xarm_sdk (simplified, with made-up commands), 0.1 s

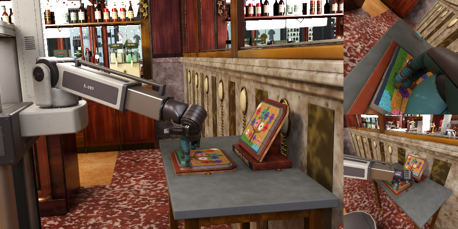R 502 -212 35, 1 20 -98, 10 98 20, 48, tips 14 14 122, 23 77 123, 6 77 123, -7 29 65, -17 31 57. Base. Camera 252 -1477 410, 16 97 -16, 99 -17 -4
arm.set_servo_cartesian([502.1, -211.9, 34.5, 168.6, -0.4, 174.2])
arm.set_gripper_position(441)
arm.move_thumb(14.3, 13.9, 122.1)
arm.move_index(23.4, 77.4, 122.7)
arm.move_middle(6.0, 77.0, 122.9)
arm.move_ring(-7.3, 28.9, 64.8)
arm.move_little(-17.0, 30.9, 57.1)
base.move(0.0, 0.0, 0.0)

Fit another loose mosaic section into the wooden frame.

arm.set_servo_cartesian([511.1, -204.3, 55.1, 169.1, -0.9, 172.2])
arm.set_gripper_position(582)
arm.move_thumb(14.4, 7.0, 122.1)
arm.move_index(23.4, 86.7, 123.2)
arm.move_middle(6.0, 86.8, 122.9)
arm.move_ring(-8.3, 28.4, 69.4)
arm.move_little(-17.4, 30.4, 64.1)
base.move(0.0, -0.1, 0.0)
